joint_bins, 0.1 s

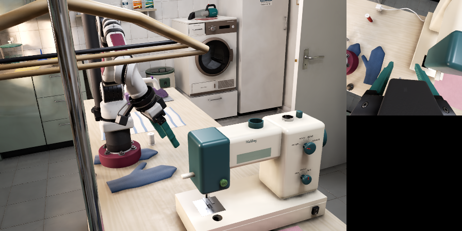R joints 90 27 89 -1 91 -140, 102 -388 1134, 43 16 -89, 25 -97 -6, 60. Camera -126 -1206 1527, 27 89 -36, 95 -31 -6

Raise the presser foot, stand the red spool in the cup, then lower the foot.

120 123 139 130 126 123 192
